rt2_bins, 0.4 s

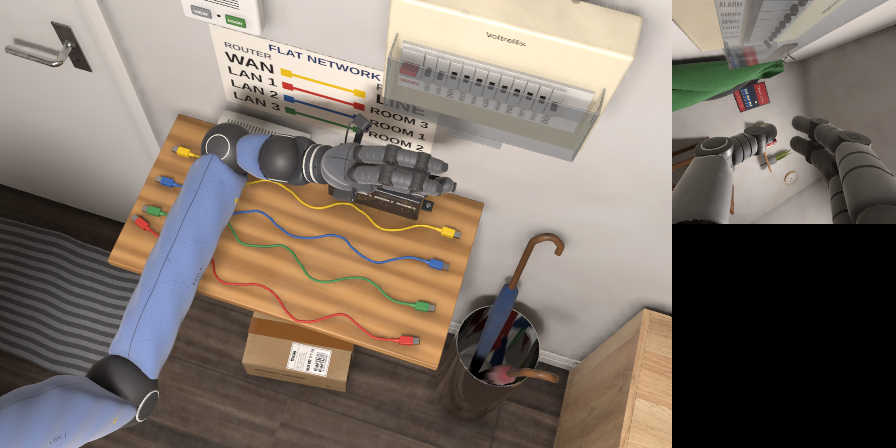R 528 -901 464, -35 -85 40, -14 47 87, 18, tips 0 -21 177, 15 19 178, -15 19 178. Base. Camera 34 -766 1432, 40 0 -91, 0 -100 0

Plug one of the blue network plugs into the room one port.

0 113 117 80 165 85 121 226 128 128 128 128 128 128 128 128 128 128 128 128
